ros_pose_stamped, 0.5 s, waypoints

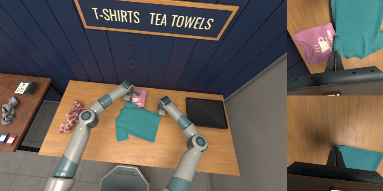R 712 -267 846, 0 0 -100, -99 15 0, 4. L 780 15 902, 0 0 -100, -99 15 0, 4. Base. Camera 286 -121 1970, 47 2 -88, 11 -99 4
right_pose: {position: {x: 0.7119, y: -0.2674, z: 0.8457}, orientation: {x: 0.653, y: -0.758, z: -0.001, w: 0.002}}
right_gripper: {position: 0.0041}
left_pose: {position: {x: 0.7801, y: 0.0148, z: 0.9017}, orientation: {x: 0.653, y: -0.758, z: 0.001, w: 0.002}}
left_gripper: {position: 0.0040}
base: {forward: 0.0000, left: 0.0000, turn_left: 0.000}

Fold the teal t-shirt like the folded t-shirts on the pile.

right_pose: {position: {x: 0.7090, y: -0.2666, z: 0.8476}, orientation: {x: 0.646, y: -0.763, z: 0.004, w: -0.004}}
right_gripper: {position: 0.0000}
left_pose: {position: {x: 0.7688, y: 0.0135, z: 0.9131}, orientation: {x: 0.646, y: -0.763, z: 0.005, w: -0.004}}
left_gripper: {position: 0.0061}
